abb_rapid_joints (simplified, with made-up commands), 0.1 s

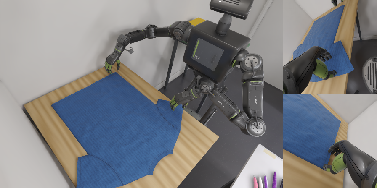R joints -19 62 23 108 61 -63 8, 406 -476 53, -1 1 -100, 100 -2 -1, 46, tips 15 16 124, 21 77 125, 4 78 125, -12 78 122, -27 80 109. L joints 42 39 -66 139 37 -80 35, 314 38 57, 0 1 -100, -66 75 1, 47, tips 15 -16 124, 21 -78 126, 4 -78 125, -12 -78 122, -27 -80 109. Torso joints 391. Base. Camera 975 326 875, -50 -46 -74, -72 69 6
T_ROB_R: MoveAbsJ [-18.7,62.3,22.6,108.1,61.3,-63.1,8.0], v10, fine, tool0;
T_ROB_R: g_MoveTo 46.4;
T_ROB_R: Set_thumb [15.2,16.2,124.1];
T_ROB_R: Set_index [20.9,77.4,125.3];
T_ROB_R: Set_middle [4.1,77.9,125.2];
T_ROB_R: Set_ring [-12.4,78.0,121.7];
T_ROB_R: Set_little [-27.4,80.4,109.2];
T_ROB_L: MoveAbsJ [42.4,38.5,-65.6,138.6,36.7,-80.5,35.4], v10, fine, tool0;
T_ROB_L: g_MoveTo 46.7;
T_ROB_L: Set_thumb [15.2,-16.0,124.4];
T_ROB_L: Set_index [20.9,-77.6,125.7];
T_ROB_L: Set_middle [4.1,-77.7,125.1];
T_ROB_L: Set_ring [-12.4,-78.2,121.6];
T_ROB_L: Set_little [-27.4,-80.4,109.2];
Set_torso [391.3];
Set_base [0.0,0.0,0.0];

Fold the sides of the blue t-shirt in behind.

T_ROB_R: MoveAbsJ [-19.3,60.8,21.6,106.6,60.3,-60.9,6.3], v150, fine, tool0;
T_ROB_R: g_MoveTo 46.6;
T_ROB_R: Set_thumb [15.3,15.9,124.2];
T_ROB_R: Set_index [20.9,77.3,125.3];
T_ROB_R: Set_middle [4.1,78.0,125.2];
T_ROB_R: Set_ring [-12.4,77.8,121.7];
T_ROB_R: Set_little [-27.6,81.0,109.2];
T_ROB_L: MoveAbsJ [40.3,37.9,-67.7,137.0,33.2,-78.1,34.2], v150, fine, tool0;
T_ROB_L: g_MoveTo 47.0;
T_ROB_L: Set_thumb [15.4,-16.3,124.4];
T_ROB_L: Set_index [20.9,-77.8,125.7];
T_ROB_L: Set_middle [4.1,-77.9,125.2];
T_ROB_L: Set_ring [-12.4,-78.1,121.6];
T_ROB_L: Set_little [-27.6,-81.1,109.2];
